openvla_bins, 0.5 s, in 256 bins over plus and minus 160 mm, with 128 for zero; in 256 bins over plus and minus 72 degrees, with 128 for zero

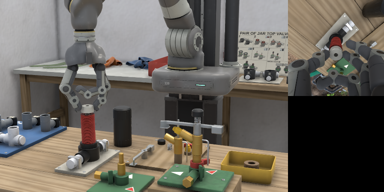R -162 20 1260, 1 98 20, 95 -7 30, 30, tips 0 -28 176, 30 32 178, 0 25 180, -30 -25 119. Camera 456, -1 -98 -21

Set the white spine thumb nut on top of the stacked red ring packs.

128 128 128 129 207 144 28 128 120 131 128 128 128 128 128 128 128 128 128
